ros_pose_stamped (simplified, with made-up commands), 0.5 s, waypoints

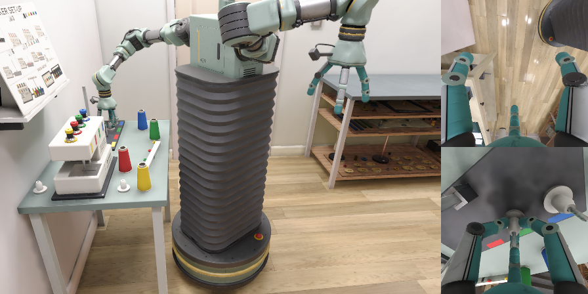R 340 -504 44, -1 5 -100, -100 9 1, 18, tips 0 -19 146, 15 8 146, -14 8 147. L 163 585 443, 0 0 -100, 0 -100 0, 142, tips 0 82 147, 71 -41 147, -71 -41 147. Base. Camera 930 957 698, -61 -65 -46, -74 67 3
right_pose: {position: {x: 0.3403, y: -0.5039, z: 0.0441}, orientation: {x: -0.675, y: 0.737, z: 0.020, w: 0.015}}
right_gripper: {position: 0.0184}
right_thumb: {thumb_x: 0.0000, thumb_y: -0.0185, thumb_z: 0.1463}
right_index: {index_x: 0.0150, index_y: 0.0080, index_z: 0.1461}
right_middle: {middle_x: -0.0137, middle_y: 0.0082, middle_z: 0.1469}
left_pose: {position: {x: 0.1627, y: 0.5855, z: 0.4433}, orientation: {x: 1.000, y: 0.000, z: -0.001, w: 0.000}}
left_gripper: {position: 0.1421}
left_thumb: {thumb_x: 0.0000, thumb_y: 0.0820, thumb_z: 0.1466}
left_index: {index_x: 0.0711, index_y: -0.0411, index_z: 0.1465}
left_middle: {middle_x: -0.0711, middle_y: -0.0410, middle_z: 0.1465}
base: {forward: 0.0000, left: 0.0000, turn_left: 0.000}

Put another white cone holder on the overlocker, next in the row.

right_pose: {position: {x: 0.3404, y: -0.5036, z: 0.0443}, orientation: {x: -0.675, y: 0.737, z: 0.020, w: 0.015}}
right_gripper: {position: 0.0286}
right_thumb: {thumb_x: 0.0000, thumb_y: -0.0222, thumb_z: 0.1463}
right_index: {index_x: 0.0194, index_y: 0.0107, index_z: 0.1461}
right_middle: {middle_x: -0.0201, middle_y: 0.0115, middle_z: 0.1468}
left_pose: {position: {x: 0.1628, y: 0.5856, z: 0.4432}, orientation: {x: 1.000, y: 0.000, z: -0.001, w: 0.000}}
base: {forward: -0.0001, left: 0.0000, turn_left: 0.000}
